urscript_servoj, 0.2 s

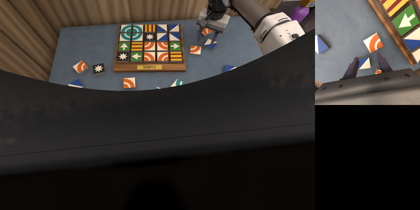R joints 70 93 -93 83 -87 87 -133, 755 -280 61, 1 0 -100, 56 83 0, 52. Torso joints 627. Base. Head -6 66. Camera 229 -6 575, 40 -4 -91, -10 -99 0
servoj([1.2246, 1.6170, -1.6304, 1.4556, -1.5227, 1.5125, -2.3230])
rq_move(134)
set_torso([0.627])
set_base([0.000, 0.000, 0.0000])
set_head([-0.1035, 1.1528])

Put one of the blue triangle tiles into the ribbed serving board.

servoj([1.1786, 1.5903, -1.6498, 1.2977, -1.5351, 1.4951, -2.3819])
set_head([-0.1023, 1.1519])
